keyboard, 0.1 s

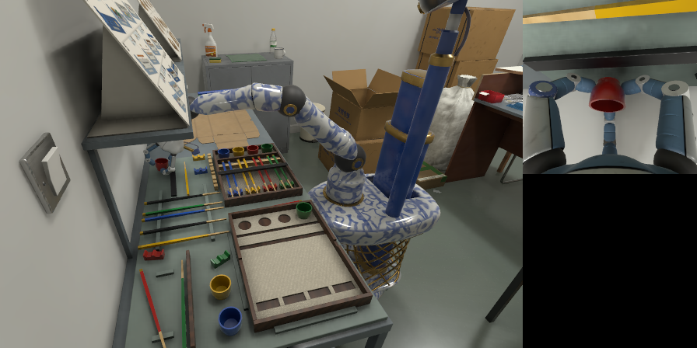R -366 532 871, -52 85 -8, -26 -25 -93, 37, tips 0 -30 133, 22 13 131, -21 12 132. Base. Camera 569, 0 54 84, 100 0 0

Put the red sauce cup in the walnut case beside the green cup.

> d17 r4 s19 k2 e5 j2 x15
